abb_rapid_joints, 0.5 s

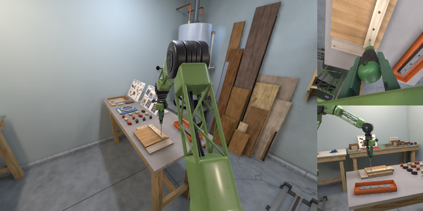R joints 0 33 90 0 58 -55, 884 -6 201, 0 0 -100, 82 -57 0, 32. Torso joints 552. Base. Camera 31 178 670, 91 -17 -38, -19 -98 0
MoveAbsJ [0.4,32.5,89.7,-0.1,57.8,-55.4], vmax, fine, tool0;
g_MoveTo 32.4;
Set_torso [551.8];
Set_base [0.0,0.0,0.0];

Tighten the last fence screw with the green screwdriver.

MoveAbsJ [0.4,32.6,89.8,-0.1,57.5,-9.6], vmax, fine, tool0;
g_MoveTo 22.9;
Set_base [0.1,-0.2,0.0];
